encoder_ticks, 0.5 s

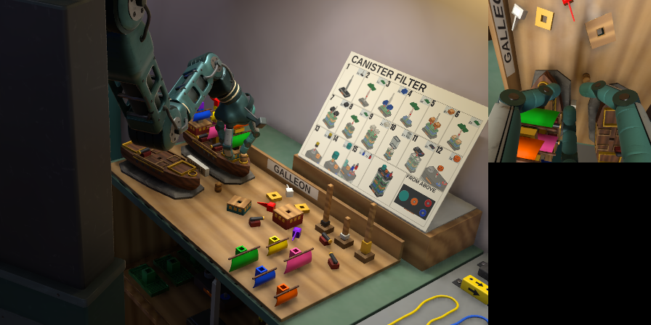R joints -4 24 80 -34 -76 -121, 583 -24 935, 12 1 -99, -60 80 -7, 30, tips 0 -22 152, 20 12 152, -20 12 152. Torso joints 791. Base. Camera -795 -590 1705, 82 32 -48, 39 -92 6
2001,2324,2959,1661,1185,672,30,0,-22,152,20,12,152,-20,12,152,791,0,0,2048

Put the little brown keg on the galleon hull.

1982,2320,2812,1602,1266,846,30,0,-23,153,21,12,152,-20,11,152,791,0,0,2048
